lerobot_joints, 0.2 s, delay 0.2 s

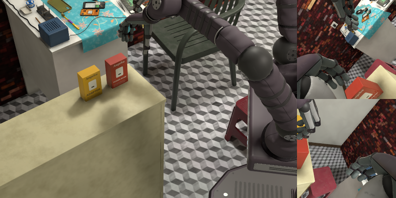R joints -15 4 6 103 -39 49 34, 583 -193 215, 0 0 -100, 100 0 0, 114, tips 15 -24 137, 21 109 141, 4 109 141, -13 110 136, -28 111 118. L joints -3 23 42 92 -49 51 7, 620 -4 213, 19 19 -96, -69 73 1, 84, tips 15 8 140, 21 -91 141, 4 -91 141, -13 -92 136, -27 -95 121. Torso joints 493. Camera 350 1376 1319, 12 -70 -70, -99 -15 -1
{"right_j1.pos": -15.2, "right_j2.pos": 3.8, "right_j3.pos": 6.2, "right_j4.pos": 102.7, "right_j5.pos": -39.3, "right_j6.pos": 49.1, "right_j7.pos": 34.2, "right_grip.pos": 100, "right_thumb_x.pos": 15.1, "right_thumb_y.pos": -24.4, "right_thumb_z.pos": 137.4, "right_index_x.pos": 21.1, "right_index_y.pos": 109.2, "right_index_z.pos": 140.6, "right_middle_x.pos": 3.9, "right_middle_y.pos": 109.5, "right_middle_z.pos": 140.5, "right_ring_x.pos": -12.6, "right_ring_y.pos": 110.0, "right_ring_z.pos": 135.9, "right_little_x.pos": -28.1, "right_little_y.pos": 111.1, "right_little_z.pos": 118.2, "left_j1.pos": -3.1, "left_j2.pos": 23.5, "left_j3.pos": 42.0, "left_j4.pos": 92.2, "left_j5.pos": -49.2, "left_j6.pos": 51.0, "left_j7.pos": 6.7, "left_grip.pos": 73, "left_thumb_x.pos": 14.7, "left_thumb_y.pos": 7.6, "left_thumb_z.pos": 140.0, "left_index_x.pos": 21.5, "left_index_y.pos": -91.3, "left_index_z.pos": 141.0, "left_middle_x.pos": 4.4, "left_middle_y.pos": -91.2, "left_middle_z.pos": 140.9, "left_ring_x.pos": -12.7, "left_ring_y.pos": -91.5, "left_ring_z.pos": 136.2, "left_little_x.pos": -27.4, "left_little_y.pos": -94.7, "left_little_z.pos": 120.6, "t1.pos": 493.1}

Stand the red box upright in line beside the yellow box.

{"done": true}
